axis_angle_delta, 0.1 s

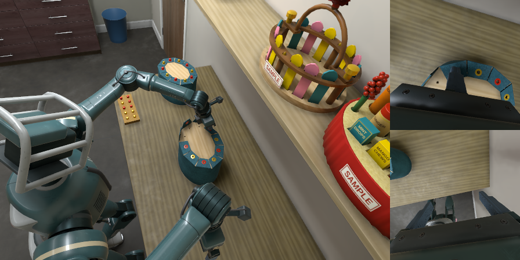R 385 -288 413, 0 0 -100, 0 -100 0, 110. L 630 195 186, 34 1 -94, 0 -100 0, 0. Base. Camera 263 -437 1080, 26 56 -79, 94 -33 7

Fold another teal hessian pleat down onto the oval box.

right position: 0.0 0.0 0.0
left position: -0.2 -0.1 -1.0; rotation: -0.30 0.95 -0.03 0.2
base: 0.0 0.0 0.0
